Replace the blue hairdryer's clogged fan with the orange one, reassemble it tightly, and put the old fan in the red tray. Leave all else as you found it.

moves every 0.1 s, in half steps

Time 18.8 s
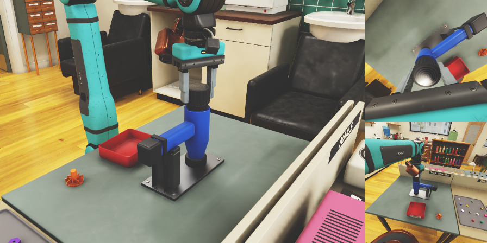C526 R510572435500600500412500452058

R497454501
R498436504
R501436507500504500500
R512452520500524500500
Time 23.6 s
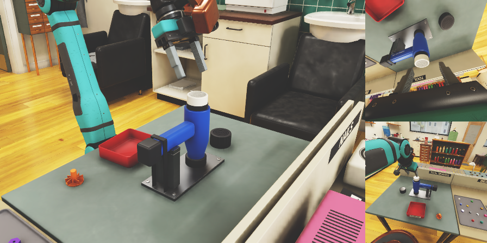C526 R508558442536585461573500568064

R504524469493504495500
R503530485
hold
hold
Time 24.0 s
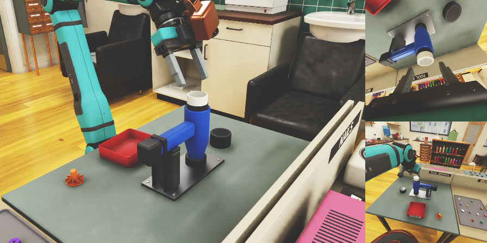C526 R508562437537583458574500567064

hold
hold
R504516495
R511534490
R516548483
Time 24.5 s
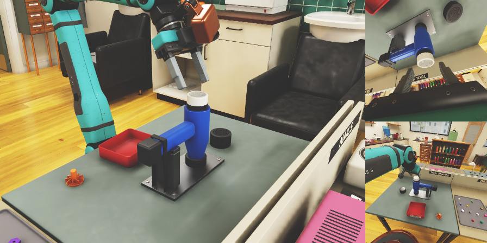C526 R509563437537583458574500567064

R516544483
R510530488
hold
hold
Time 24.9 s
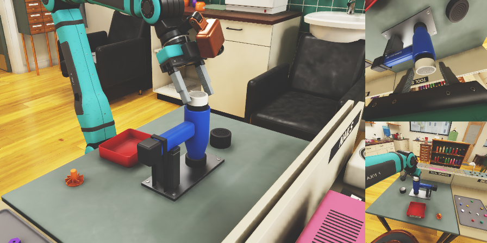C526 R511571434537583458574500567064

R496498502500500500479
hold
R498498501
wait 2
R498498501500500500493
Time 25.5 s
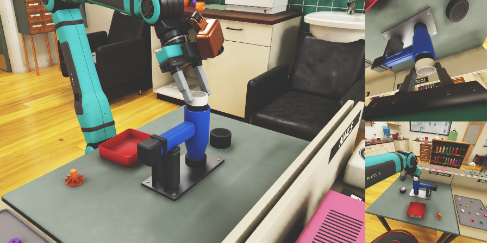C526 R511571434537583458574500567048

R498498501499500498504
hold
hold
R498498501500500500500
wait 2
R498476501
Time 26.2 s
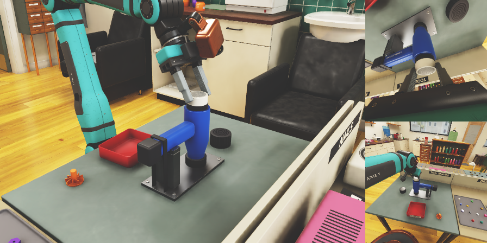C526 R511571434538583458574500567048

R501456502
R508440507500498500500
R522446516500496500500
R544466529500492500500
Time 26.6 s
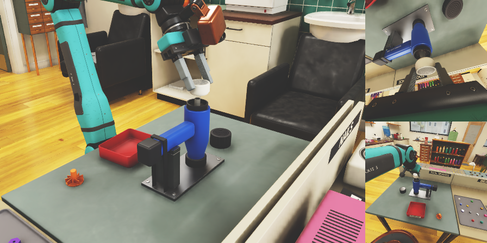C526 R512564435538583458574500567048

R566494543500486500500
R579526552500482500500
R584554556500480500500
R582574554502478499500
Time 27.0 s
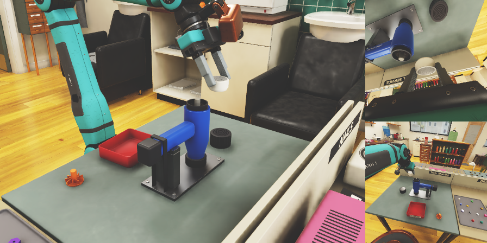C526 R526565443541583462567501574048

R578586551501478497500
R573592550501478497500
R568594549499478498500
R568594547500478500500
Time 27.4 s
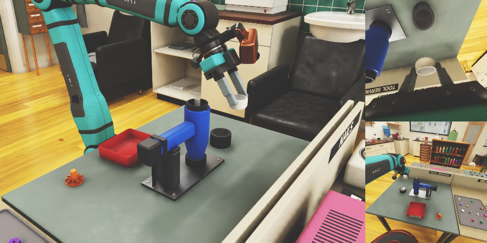C526 R538579451546583467558501581048

R567594547502480500500
R565594543502480500500
R558592540502482498500
R539590528
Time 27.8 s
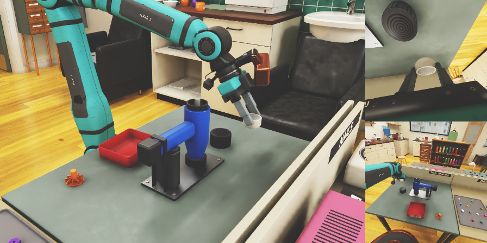C526 R550596459549583473548501588048

R522586517500492500500
R507570507500496500500
R500552504
R498526502
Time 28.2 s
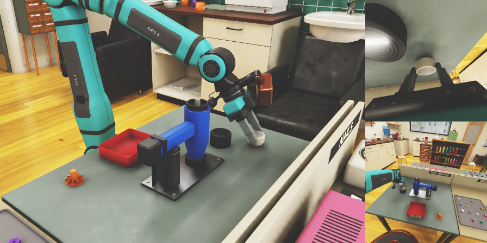C526 R555612462551583475543500590048

hold
R498502500
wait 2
R498502500500500500516
hold
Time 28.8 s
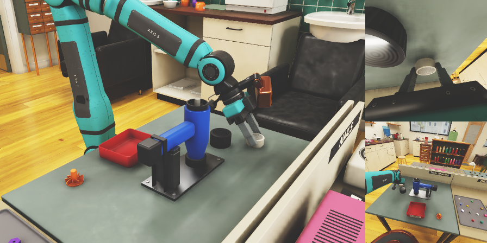C526 R555613462551583475543500590054

hold
hold
hold
hold
R492474505
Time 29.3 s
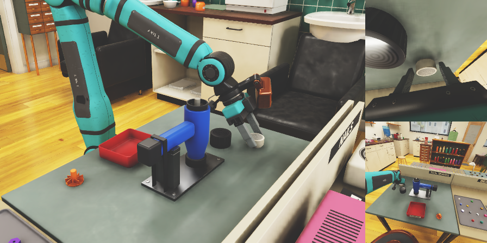C526 R555613462551583475543500590064

R483448508500502500500
R466418505500504500500
R455402496500508500465
R444396481500512500500
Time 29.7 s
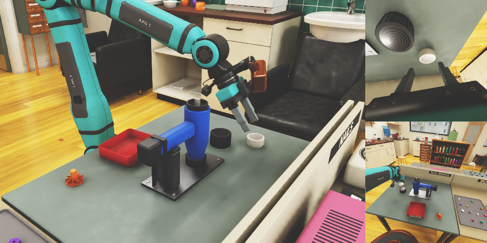C526 R549599462550583474546500589049

R436396471500516502500
R431398463500520502500
R429398460500520502500
R427398459500522500500
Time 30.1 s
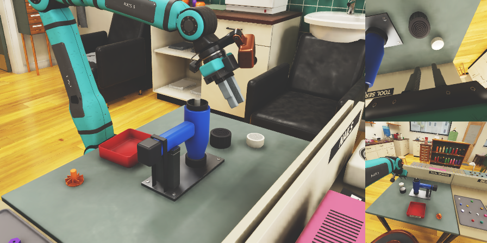C526 R537581455546583469556500583029

R425400457500522500500
R420404455500522502500
R417410453501522502500
R411420449501522502500
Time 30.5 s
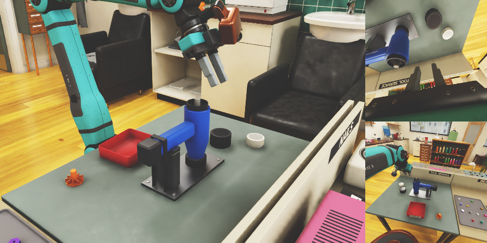C526 R523564447541584464566499575029

R408434449501520502500
R417456452499518503500
R435480459499514503500
R464510471
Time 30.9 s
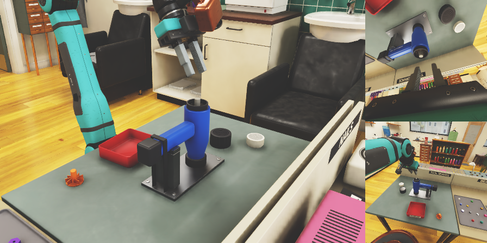C526 R510557440537584460573500568029

R486532480
R497532490500502500500
hold
hold
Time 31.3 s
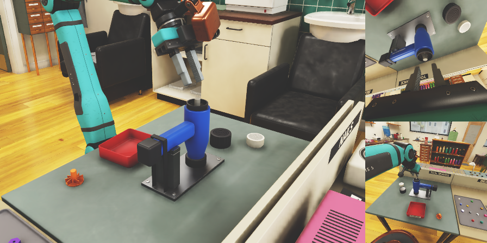C526 R508562437536584460574500567029

hold
R504516495
R510534490
R514548484
R514548483
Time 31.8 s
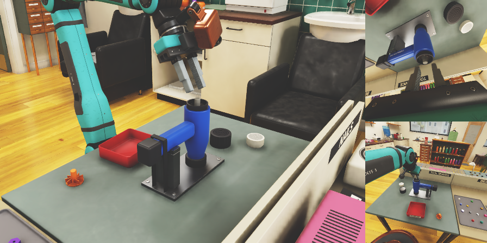C526 R510567436536584460574500567029

R508532489
hold
hold
R498498501500500500471
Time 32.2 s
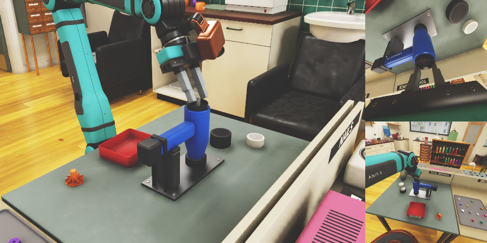C526 R511571434536584460574500567029

hold
hold
hold
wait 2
R498478501
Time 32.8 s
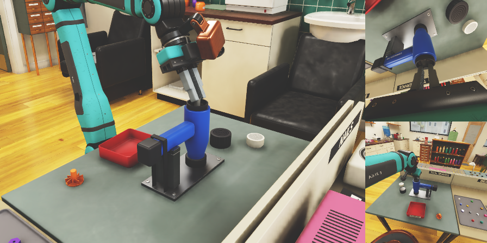C526 R511571434536584460574500567012

R498458501
R498440501
R496440502
R485450506499502498500
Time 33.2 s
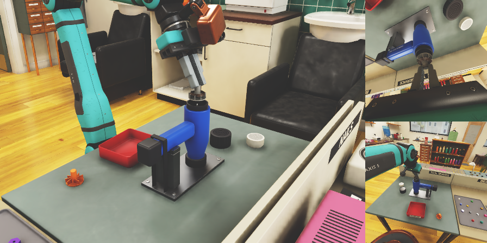C526 R511562434536584460575500567012

R468470513497506499500
R441498521498510501500
R418524529500514500500
R402542533500518500500
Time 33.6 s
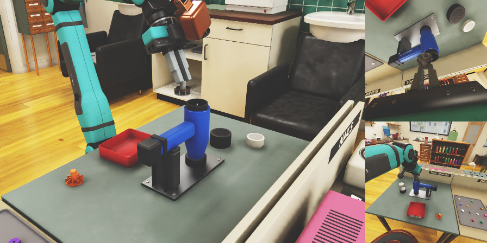C526 R500562438534584457579500562012

R398554536500520500500
R398564534501520502500
R402572533501518502500
R404578531501518502500
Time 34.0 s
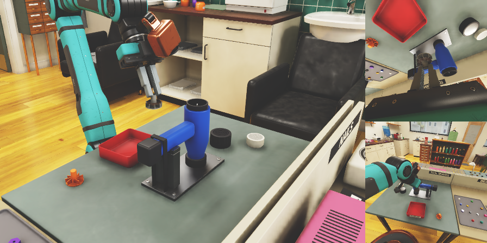C526 R482574444529584454585499552012

R408580531498520501500
R416580527498518501500
R429578525498516501500
R451574515501510501500
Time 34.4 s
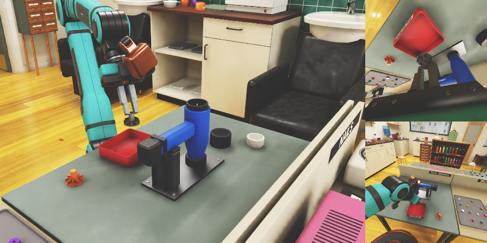C526 R468589449524583450590500543012

R474568508501506501500
R490544501
R499520499
hold
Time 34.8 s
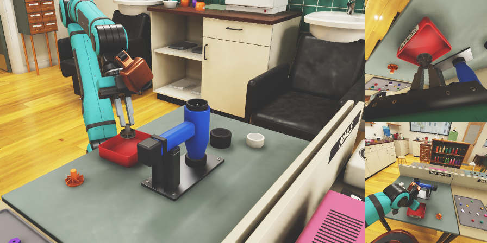C526 R466596450522584450591500541012

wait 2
R499500499
hold
R499508499
R500524500
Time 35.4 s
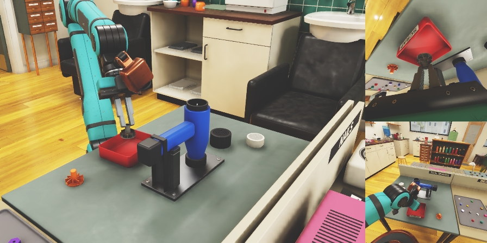C526 R466596450522584450591500541012

R500542500
R499554499
R499554499
R500544497
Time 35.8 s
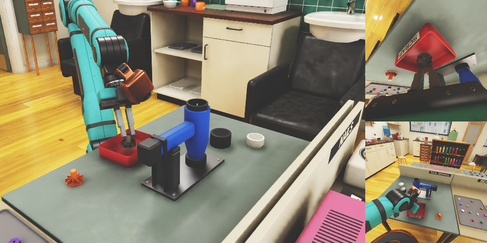C526 R466605449522584450591500541012

R501528499
R500514500
hold
hold
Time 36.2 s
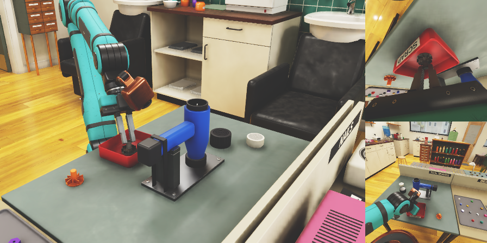C526 R466609450523584450591500541012

hold
R499502499500500500518
hold
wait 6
R501500496
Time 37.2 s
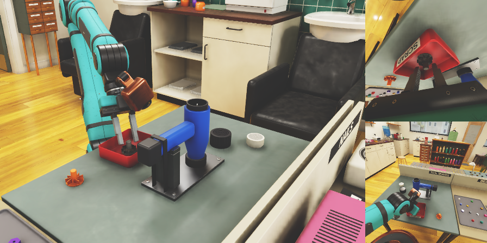C526 R466609449522584450591500541030

hold
hold
hold
hold
R497474506
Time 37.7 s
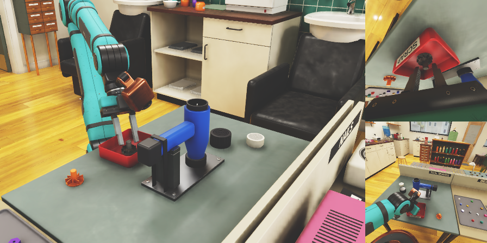C526 R466609449522584450591500541030

R494448509
R489426509500502500500
R482424502500504500500
R464440476500512500500
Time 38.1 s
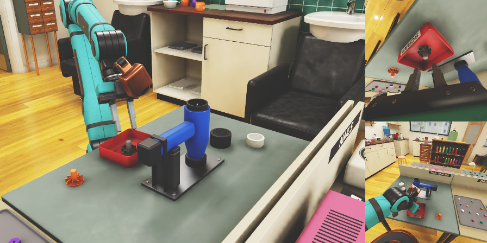C526 R464598450522584450591500541030

R447462449500520500500
R431486422500528500500
R421496405500534500500
R415500398500536500500
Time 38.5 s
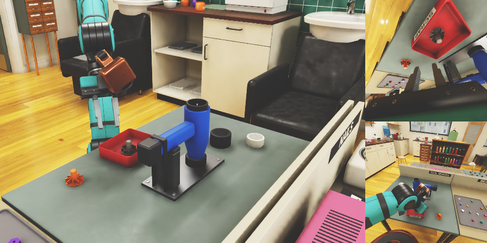C526 R456593441516584448596500529030

R415500399499536502500
R424508411499530502500
R439516424497524501500
R462532447497516501500
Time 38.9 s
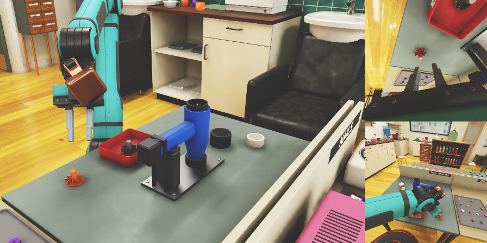C526 R440594423505584445600499508030

R479542468
R491534485499504502500
R496518494
hold
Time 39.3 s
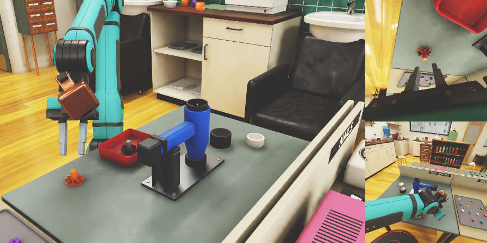C526 R438600419502583445600500504030

hold
hold
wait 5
R499516493
R500534485
